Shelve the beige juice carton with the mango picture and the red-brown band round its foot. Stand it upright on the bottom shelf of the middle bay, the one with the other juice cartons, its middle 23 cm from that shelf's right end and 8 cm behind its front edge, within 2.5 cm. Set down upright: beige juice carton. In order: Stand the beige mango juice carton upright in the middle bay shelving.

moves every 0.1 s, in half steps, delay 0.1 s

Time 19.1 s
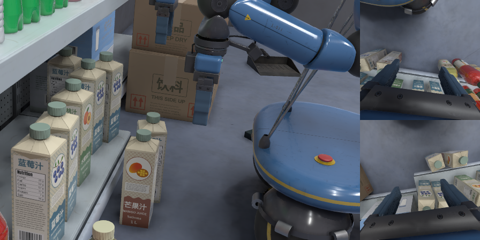C522 R495583600500600500488500401094e571548608 L519596501500600500488500401094e596556505

hold
L495506509502502505500
L488514523502504513493
L480524537505506521500
L475530548508508527496
L472534553509508530500
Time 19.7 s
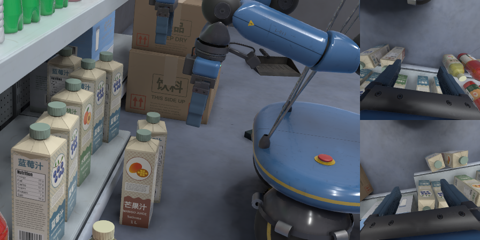C522 R495583600500600500488500401094e571548608 L515601509486599504483502401083e602555504

L470536557508508532495
L470536557508510532500
L471534555510510532496
L471532555510508532500
L470532557509508534496
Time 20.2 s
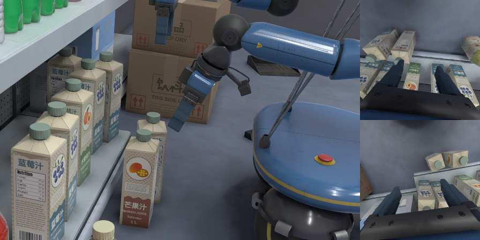C522 R495583600500600500488500401094e571548608 L506611524458590514475503403074e609554502

L472534557509510534500
L473534556508510532496
L471532555508510532500
L471530555508510532500
L477524547508508527500
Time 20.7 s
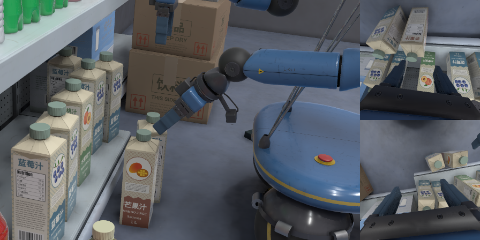C522 R495583600500600500488500401094e571548608 L498620539435572525465501406066e608554499

L485518537508506520500
L491510522505504512500
L498504508502502505497
hold
L500500500
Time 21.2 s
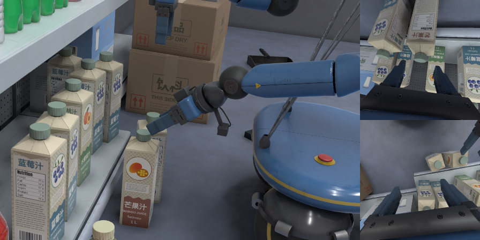C522 R495583600500600500488500401094e571548608 L496623545429564529462500407066e606555500

hold
hold
hold
L486510504
L475522509
L468528513
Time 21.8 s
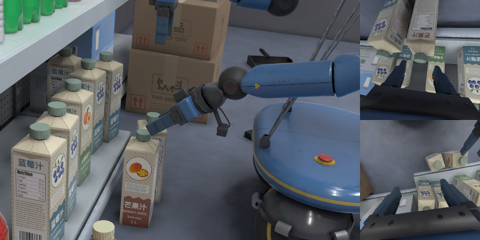C522 R495583600500600500488500401094e571548608 L494624545429564529462500407063e602555501

L468530513
L469526511
L475520509
L488510505
L497502501
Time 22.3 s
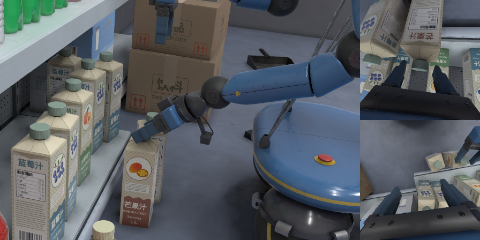C522 R495583600500600500488500401094e571548608 L486631548429564529462500407063e593556505

hold
L500500500500500500460
L500500500500500500460
L500498500500500500460
hold
L500500500500500500460
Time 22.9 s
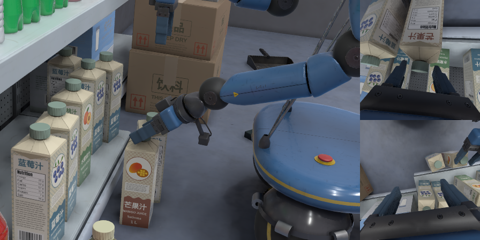C522 R495583600500600500488500401094e571548608 L486631548429564529462500407048e593556505

L500500500500500500460
hold
hold
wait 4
L500482500
L500460500
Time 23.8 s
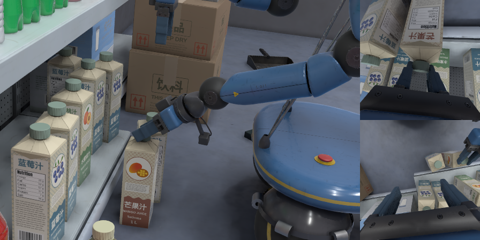C522 R495583600500600500488500401094e571548608 L486631548429565529462500407035e594556505

L496428503
L495408502
L500400500
L500400500
L496402503501502503500
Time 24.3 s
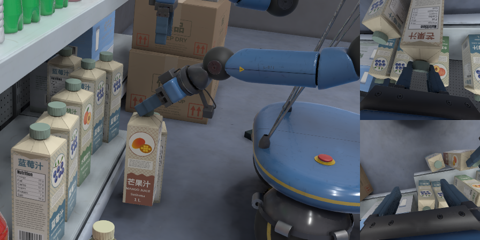C522 R495583600500600500488500401094e571548608 L486609548430565529462500407035e600555502

L490410506
L469436520
L448464534
L438482540501502503500
L442494537
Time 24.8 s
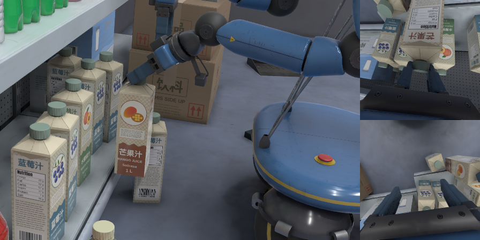C522 R495583600500600500488500401094e571548608 L476596554430564530461500408035e591556506

L455496528
L470494518
L486494509
hold
hold
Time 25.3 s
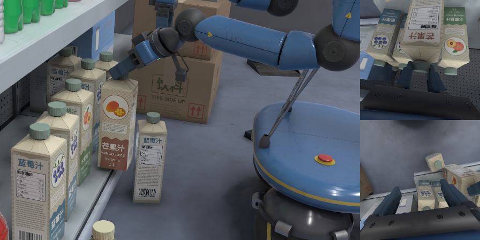C522 R495583600500600500488500401094e571548608 L468597559430564530461500408035e583555509

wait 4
L500492500
hold
L503492499
L503492499
hold
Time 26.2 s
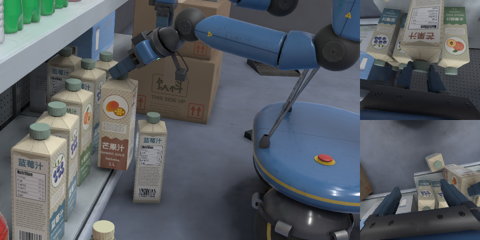C522 R495583600500600500488500401094e571548608 L469596559430564530461500408035e583555509

hold
hold
L486494501
L467496503
L454496505
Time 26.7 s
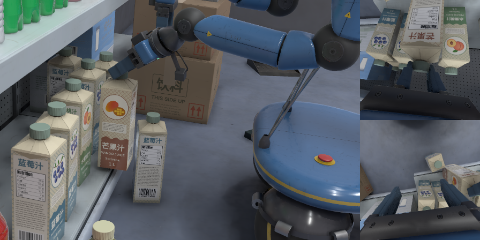C522 R495583600500600500488500401094e571548608 L466596559430565530461500408035e579554511

L451498508
L446496508
L447494506
L455498503
L466502505
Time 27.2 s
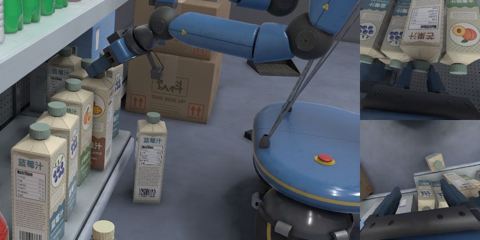C522 R495583600500600500488500401094e571548608 L451598561430564530461500408035e566551515

L481506501
L496506500
L503502499
hold
hold
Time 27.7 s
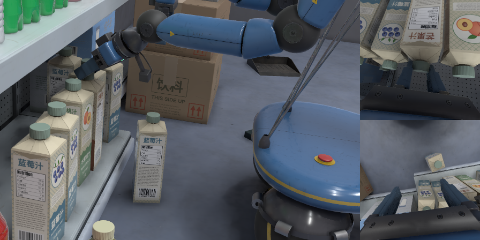C522 R495583600500600500488500401094e571548608 L447600561429564530461500408035e563549516

L500502500500500500523
hold
hold
hold
hold
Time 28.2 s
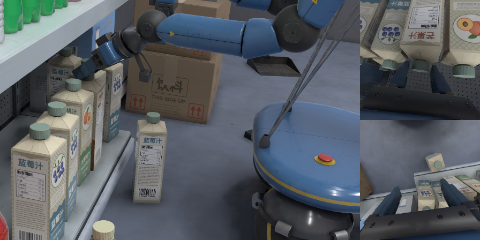C522 R495583600500600500488500401094e571548608 L447600562429564530461500408057e562549516

hold
L505500498
L523492492
L545482483
L567474477
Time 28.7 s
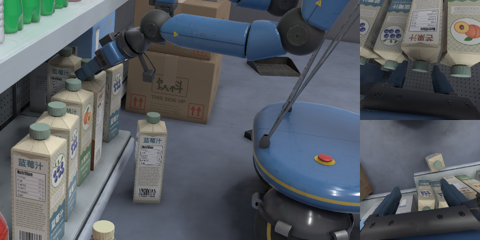C522 R495583600500600500488500401094e571548608 L452598560429564530461500408058e568551514

L580468477
L585468480
L585470481
L569476485
L549482490
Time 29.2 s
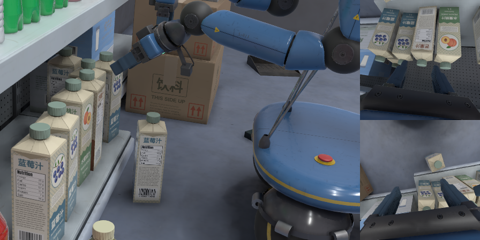C522 R495583600500600500488500401094e571548608 L474590554429564530461500408058e590556506

L525490495
hold
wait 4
L500500500
L500502500
hold
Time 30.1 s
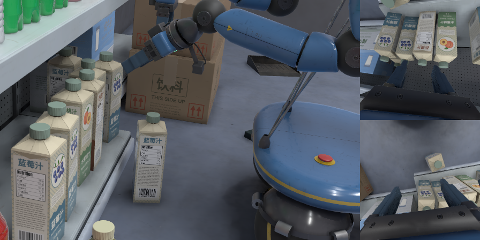C522 R495583600500600500488500401094e571548608 L477589553429564530461500408058e593556505

hold
hold
hold
hold
hold
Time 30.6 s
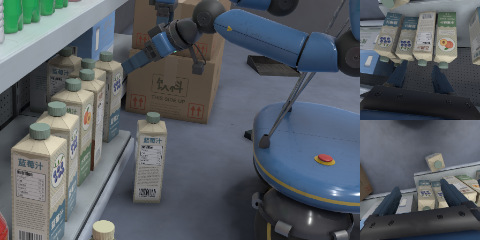C522 R495583600500600500488500401094e571548608 L477589553429564530461500408058e593556505

hold
hold
hold
hold
hold
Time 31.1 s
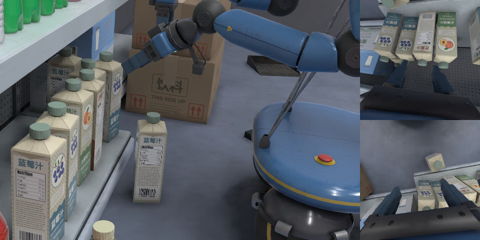C522 R495583600500600500488500401094e571548608 L477589553429564530461500408058e593556505

done
